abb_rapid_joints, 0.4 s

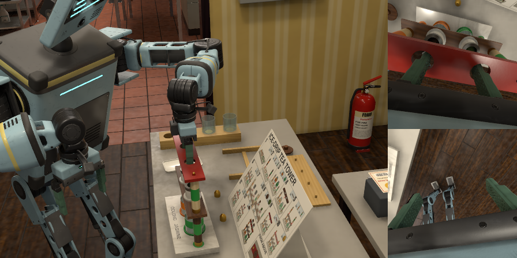R joints 116 58 -85 118 -82 97 -114, 419 -270 317, 0 0 -100, -10 -100 0, 110. L joints 113 27 -90 100 -87 91 -60, 472 90 276, 0 0 -100, 73 -68 0, 72. Torso joints 460. Base. Camera 1287 -881 1055, -55 68 -48, 80 60 -6
T_ROB_R: MoveAbsJ [115.7,58.4,-85.0,118.1,-82.5,97.4,-114.0], vmax, fine, tool0;
T_ROB_R: g_MoveTo 110.0;
T_ROB_L: MoveAbsJ [113.2,26.8,-90.0,100.0,-86.8,91.2,-60.0], vmax, fine, tool0;
T_ROB_L: g_MoveTo 71.8;
Set_torso [460.3];
Set_base [0.0,0.0,0.0];

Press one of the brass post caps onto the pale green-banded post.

T_ROB_R: MoveAbsJ [115.5,58.3,-85.1,118.1,-82.6,97.3,-114.0], vmax, fine, tool0;
T_ROB_L: MoveAbsJ [118.7,27.7,-87.1,99.0,-81.0,95.9,-63.2], vmax, fine, tool0;
